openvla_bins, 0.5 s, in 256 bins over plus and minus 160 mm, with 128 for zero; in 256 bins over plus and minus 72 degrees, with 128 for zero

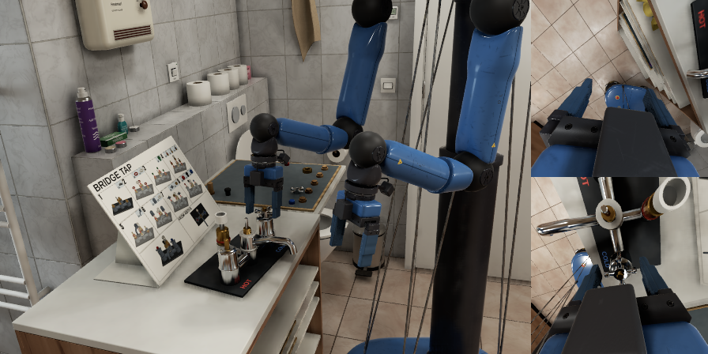R -7 91 1304, -2 98 21, -87 -12 47, 70. L 182 158 1048, -11 96 27, -44 -29 85, 94. Base. Camera 1564, -7 -93 -36

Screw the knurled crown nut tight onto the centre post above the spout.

117 87 168 130 137 131 138 128 128 128 128 128 128 255 128 128 128
